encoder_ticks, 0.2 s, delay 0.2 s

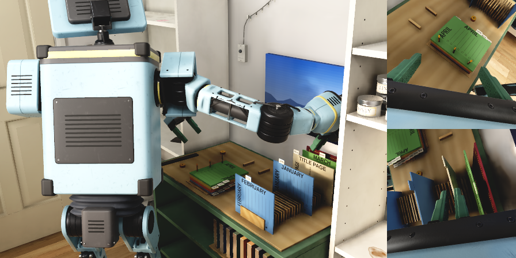R joints -51 54 75 74 -71 93 98, 133 -716 212, 38 37 -85, 56 -82 -11, 12. L joints 83 -6 -86 74 -85 54 -44, 356 -246 177, -30 -65 -70, -91 41 1, 110. Torso joints 477. Base. Camera -1315 -407 817, 94 8 -34, 8 -100 -4
1469,2664,2906,2891,1235,3100,3166,12,2987,1978,1074,2895,1084,2663,1543,110,477,0,0,2048

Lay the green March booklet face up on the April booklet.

1485,2749,2863,2761,1179,3054,3035,12,2987,1979,1074,2895,1084,2663,1543,110,477,0,0,2048
